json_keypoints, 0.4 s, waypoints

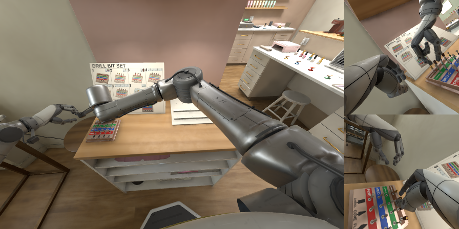R 642 249 58, 5 4 -100, 82 57 7, 4, tips 16 35 134, 17 65 135, 7 47 76, -11 44 67. L 669 382 76, 47 -33 -82, -67 47 -57, 15, tips 16 -35 134, 24 -66 136, 6 -66 135, -11 -67 131. Base. Head -14 45. Camera 134 -16 520, 68 -17 -71, -24 -97 0
{"right": {"points": [635.8, 244.0, 177.5, 632.3, 241.6, 57.0, 652.4, 255.5, 58.6], "thumb": [16.0, 35.3, 134.4], "index": [17.1, 65.1, 135.1], "middle": [6.8, 46.8, 75.6], "ring": [-10.5, 43.7, 67.4]}, "left": {"points": [613.2, 421.7, 174.1, 657.8, 390.1, 65.9, 680.9, 373.7, 85.7], "thumb": [16.0, -35.2, 134.1], "index": [24.4, -65.8, 135.6], "middle": [6.4, -66.2, 135.4], "ring": [-11.1, -66.9, 131.3]}, "base": [0.0, 0.0, 0.000], "head": [-0.244, 0.785]}

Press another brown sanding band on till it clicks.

{"right": {"points": [635.7, 244.3, 182.0, 632.2, 242.0, 61.4, 652.3, 255.9, 63.0], "thumb": [16.0, 35.4, 134.8], "index": [16.7, 65.6, 135.5], "middle": [6.8, 46.8, 78.8], "ring": [-10.5, 43.3, 71.5]}, "left": {"points": [613.3, 421.6, 174.1, 658.0, 390.0, 65.9, 680.9, 373.7, 85.6], "thumb": [15.5, -34.6, 134.9], "index": [24.4, -66.0, 135.6], "middle": [6.3, -66.1, 135.9], "ring": [-11.2, -67.7, 131.4]}, "head": [-0.242, 0.784]}
